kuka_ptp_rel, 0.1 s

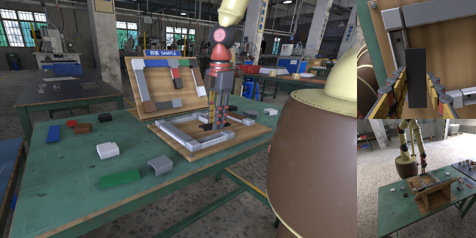R joints -11 0 49 114 -4 17 -52, 385 63 75, 1 -2 -100, 92 -40 1, 35. Torso joints 287. Base. Camera 98 597 307, 61 -71 -36, -75 -66 2

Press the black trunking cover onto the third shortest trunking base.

PTP_REL {A1 -2.02, A2 0.15, A3 0.23, A4 -0.03, A5 -0.93, A6 -0.33, A7 0.73}
GRIP(0.0)
